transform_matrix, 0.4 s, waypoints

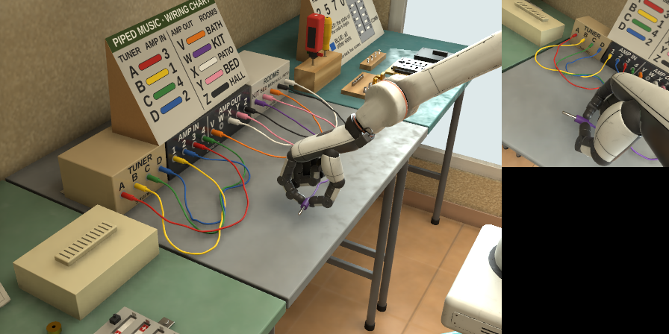R 507 143 35, -1 19 -98, 100 9 1, 0, tips 24 52 154, 26 80 156, 9 64 89, -15 61 79, -31 60 72. Base. Camera 29 1136 800, 45 -72 -52, -85 -53 0
matrix: -0.091 0.996 -0.008 0.507 0.978 0.091 0.185 0.143 0.185 0.009 -0.983 0.035; gripper: 0.000; thumb: 0.024 0.052 0.154; index: 0.026 0.080 0.156; middle: 0.009 0.064 0.089; ring: -0.015 0.061 0.079; little: -0.031 0.060 0.072
base: 0.000 0.000 0.000

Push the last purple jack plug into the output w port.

matrix: 0.358 0.930 0.081 0.565 0.915 -0.367 0.166 0.092 0.184 0.014 -0.983 0.046; thumb: 0.026 0.063 0.149; index: 0.028 0.069 0.151; middle: 0.009 0.063 0.089; little: -0.030 0.059 0.072
